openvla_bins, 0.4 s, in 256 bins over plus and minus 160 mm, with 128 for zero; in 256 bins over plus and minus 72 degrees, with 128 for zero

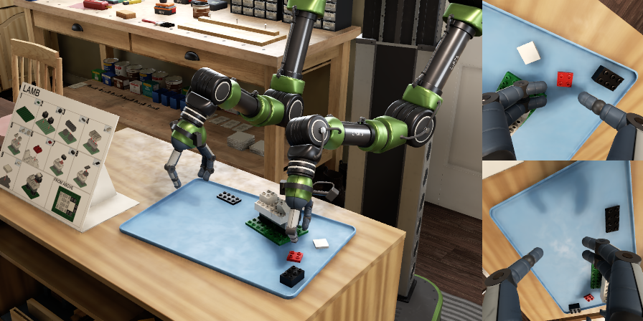R -125 43 1547, 1 90 43, 79 -27 55, 59, tips 0 -39 145, 12 37 146, -12 38 146. L 127 169 1409, 1 90 43, -30 41 -86, 42, tips 0 30 130, 12 -29 131, -12 -29 131. Base. Camera 827, -1 -90 -43

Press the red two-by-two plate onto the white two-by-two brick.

128 128 128 128 128 128 120 128 128 128 128 128 128 128 128 128 126 151 138 123 127 129 85 128 128 128 128 128 128 128 128 128 128 128 128
